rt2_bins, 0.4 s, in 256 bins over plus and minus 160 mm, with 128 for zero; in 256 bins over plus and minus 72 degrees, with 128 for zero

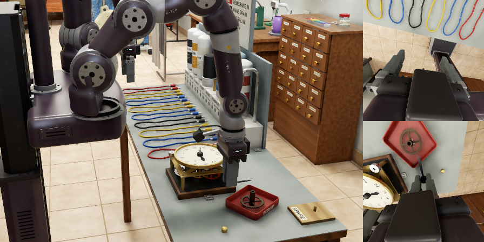R 391 -272 109, 0 -1 -100, -4 -100 1, 16. L 238 355 235, -1 0 -100, -1 -100 0, 94. Base. Camera -47 -1241 711, 27 88 -38, 96 -29 1

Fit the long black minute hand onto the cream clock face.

0 121 200 155 128 128 128 255 128 128 128 128 128 128 0 128 128 128
